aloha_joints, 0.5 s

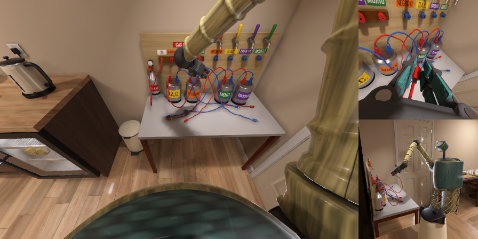R joints 147 10 23 109 87 65 127, 807 -241 359, 51 -64 -58, -78 -62 0, 19. Torso joints 557. Base. Camera 130 -10 687, 69 -8 -72, -12 -99 0
[2.568, 0.167, 0.405, 1.899, 1.527, 1.129, 2.209, 0.17, 0.557, 0.000, 0.000, 0.000]

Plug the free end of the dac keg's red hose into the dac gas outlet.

[2.528, 0.211, 0.455, 1.801, 1.354, 0.912, 1.992, 0.00, 0.557, 0.000, 0.000, 0.000]
